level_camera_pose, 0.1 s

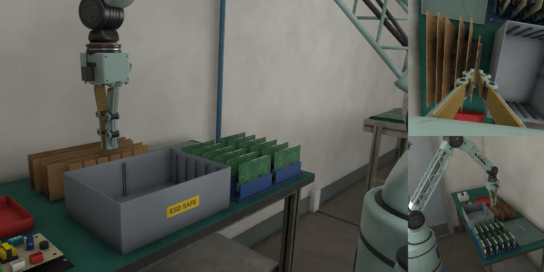R -259 262 976, 1 100 0, 72 -1 -70, 12. Base. Camera 1160, 1 24 97, 100 -2 0
R435565494501600500572499430012 B500500500

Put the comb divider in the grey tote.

R435566494500600500572500430013
